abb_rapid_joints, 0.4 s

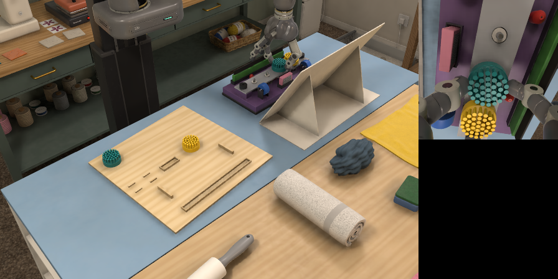R joints -86 62 -64 101 -95 -74 1, 471 368 952, -2 0 -100, -96 -29 2, 46, tips 0 -36 175, 30 98 175, 0 33 177, -30 98 175. Torso joints 848. Base. Camera 1562 -632 1808, -65 41 -64, 56 83 -4
MoveAbsJ [-85.7,61.8,-63.6,101.5,-95.3,-73.8,1.3], vmax, fine, tool0;
g_MoveTo 45.6;
Set_thumb [0.0,-35.6,175.3];
Set_index [30.3,98.1,174.8];
Set_middle [0.0,33.3,177.3];
Set_ring [-30.3,98.4,174.7];
Set_torso [847.8];
Set_base [0.0,0.0,0.0];

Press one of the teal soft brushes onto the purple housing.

MoveAbsJ [-85.9,61.4,-63.9,101.6,-95.6,-74.0,1.5], vmax, fine, tool0;
g_MoveTo 30.3;
Set_thumb [0.0,-19.9,171.7];
Set_index [30.3,102.6,173.1];
Set_middle [0.0,8.9,170.8];
Set_ring [-30.3,102.6,172.4];
Set_base [0.1,0.1,0.0];
